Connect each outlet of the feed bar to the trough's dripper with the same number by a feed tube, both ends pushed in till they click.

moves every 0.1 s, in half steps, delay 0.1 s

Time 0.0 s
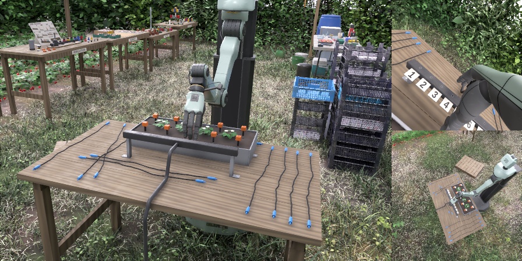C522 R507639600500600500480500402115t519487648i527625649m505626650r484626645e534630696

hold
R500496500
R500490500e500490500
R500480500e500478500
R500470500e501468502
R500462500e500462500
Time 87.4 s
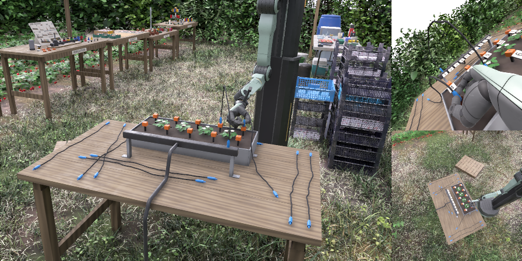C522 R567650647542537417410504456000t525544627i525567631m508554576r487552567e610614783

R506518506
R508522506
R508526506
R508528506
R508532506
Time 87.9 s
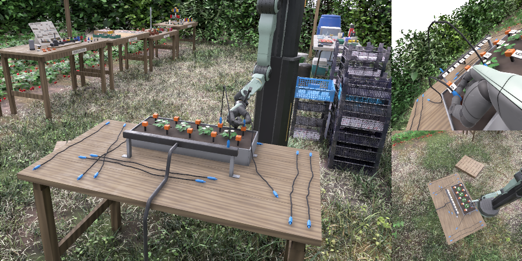C522 R567650647542536417410503456000t525544627i525567631m508554576r487552567e609614783

hold
hold
hold
R511522507
R508518506
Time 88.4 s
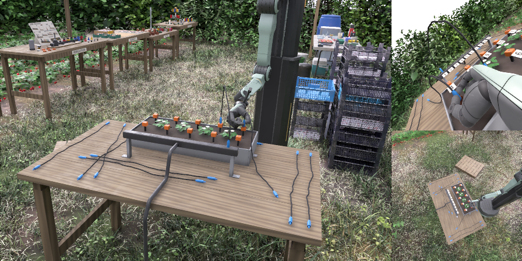C522 R567651647542536417410503456000t526544627i525567630m508554576r487552567e609614783

R508510504
R506504506
R506504504
R506504504
hold
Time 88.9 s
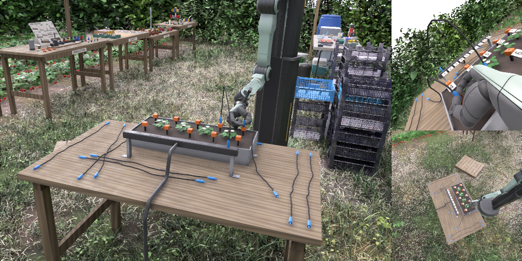C522 R567651648542537417410504456000t524544627i525568631m508554576r487552567e610614783

R506506504
R508510504
R508514504
R508516504
R508520504
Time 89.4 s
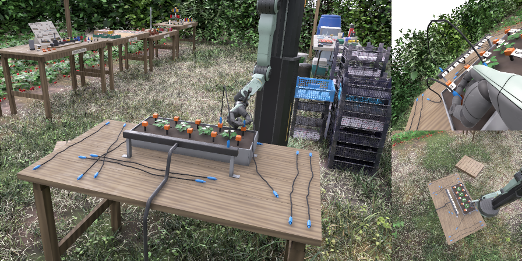C522 R567651648542537417410504456000t524544627i525568631m508554576r487552567e610614783

R508524504
R510526503
R510526503
hold
hold
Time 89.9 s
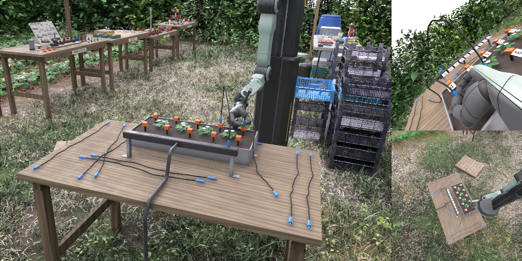C522 R567651647542536417410503456000t525544627i525568631m508554576r487552567e609614783

R508518504
R506510504
R505502502
R503496503
R503496503
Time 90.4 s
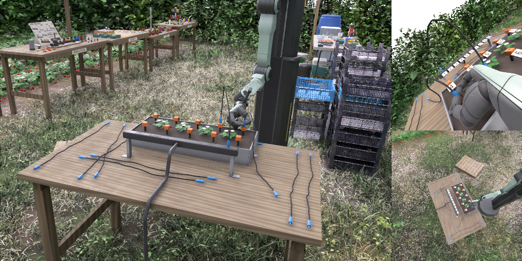C522 R567651647542537417410504456000t524544627i525568631m508554576r487552567e610614783

R503496503
hold
hold
hold
hold
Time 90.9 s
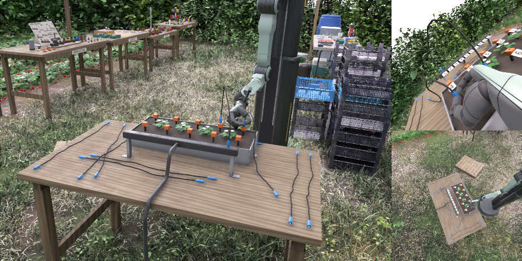C522 R567651648542537417410504456000t523544627i525568631m508554576r487552567e610614784

R501504504
R503510503
R504516501
R504520499
R503520503
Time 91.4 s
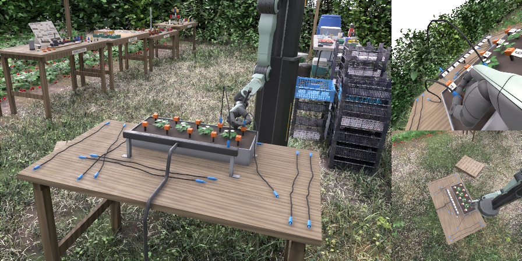C522 R567651648542537417410504456000t523544627i525568631m508554576r487552567e609614783

R501520508
R502518506
R504516505
R503510503
R505506502t501517491i504481489
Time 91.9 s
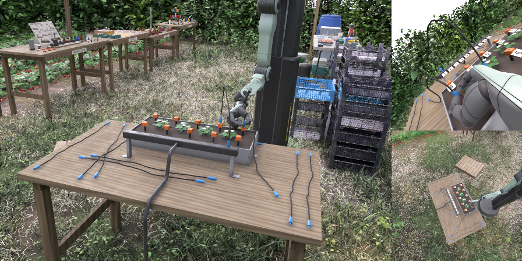C522 R567651648542537417410503456000t525544627i525567631m508554576r487552567e609614783

R505502502t500506498i501493497
Rt501500500i501500500
Rt501499500
R503502501i500500499
R501502504t500499499i500500499
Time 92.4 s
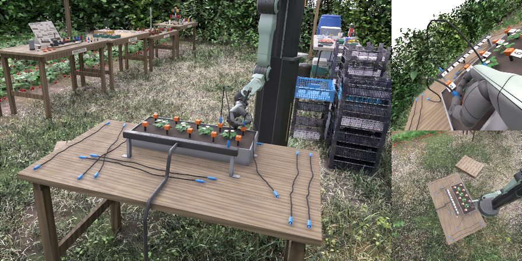C522 R567651648542537417410504456000t525543628i525570632m508554576r487552567e610614784

R500502506t500497499i499502499
R496498514t500493500i499507499m500499504r500498503
R491494522t499497501i499503499m500499506r500498505
R483486531t499496502i500504500m500499507r500499506
R480480539t499498501i500502500m500500507r500499507
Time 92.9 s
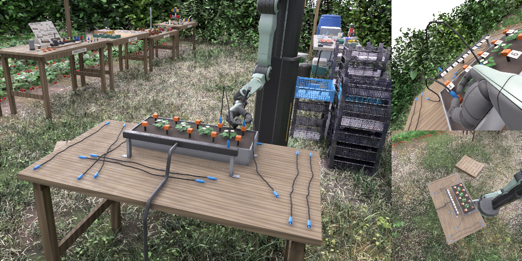C522 R566651651542537417410504456008t524537627i524575630m508553580r487550570e611614785

R480474539t499498501m500499506r500499506
R482470534t499500500m500500504r500499505
R490482520t499500500m500500503
R498494505
hold
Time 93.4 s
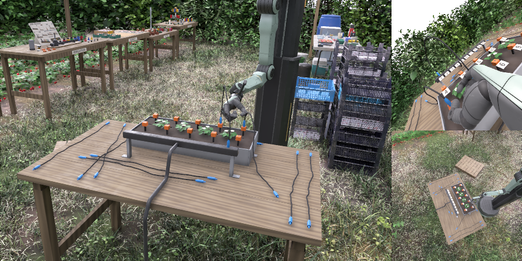C522 R561645660542537417410504456010t523536628i524577630m508553589r487549579e615613790

hold
R503476497499496504500
R507452495502490512500
R514440491506482517500
R521434486511472519500
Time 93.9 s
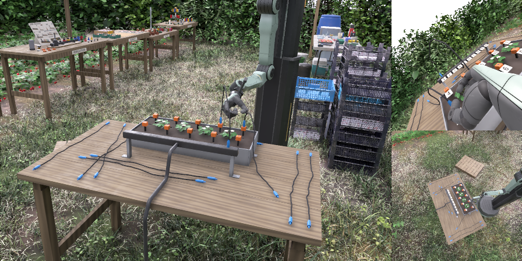C522 R562639660544540419412501453010t522536628i524577630m508553590r487549579e615613790

R527428480519466523500
R532424476522462526500
R532422472525460527500
R527422469528460526500
R520426467527462522500
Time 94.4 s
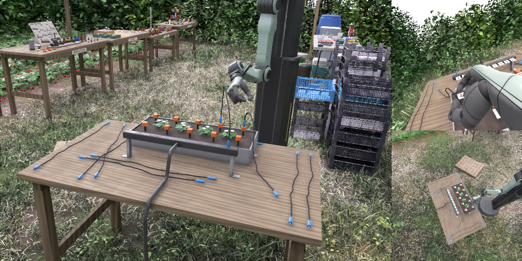C522 R570620655553563444432493427010t522536628i524577630m508553590r487549579e606614778

R511432466524466519500
R506436464522466515500
R505440460522466514500
R502446453519466512500
R501450449518466509500
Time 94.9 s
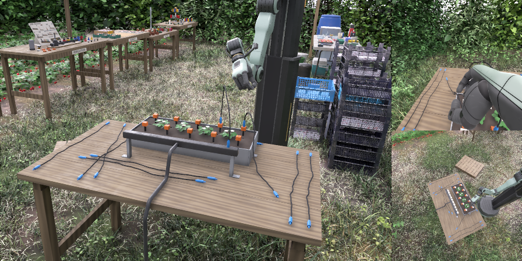C522 R574603647553582479460502409010t522536628i524577630m508553590r487549579e589607749

R498460441515464505500
R498474433510464503500
R498486433506464500500
R497494437501468496500
R497498444495474493500
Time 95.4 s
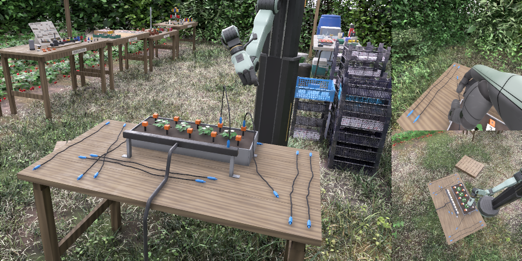C522 R573594633552585505490512401010t522536628i524577630m508553590r487549579e576589721

R497502455493482492500
R498502469493490492500
R500502487
hold
R500502500
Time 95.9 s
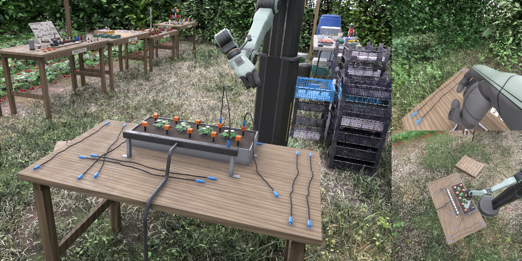C522 R573594621555582514510510401010t522536628i524577630m508553590r487549579e572579713

R500502500500500500500
hold
hold
B502500500
B510500500
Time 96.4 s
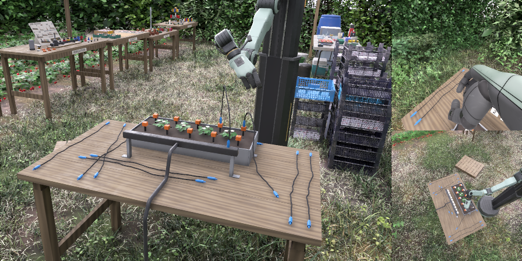C522 R573594621555582514510510401010t522536628i524577630m508553590r487549579e572580713

B522500500
B534500500
B543500500
B549500500
B553500500
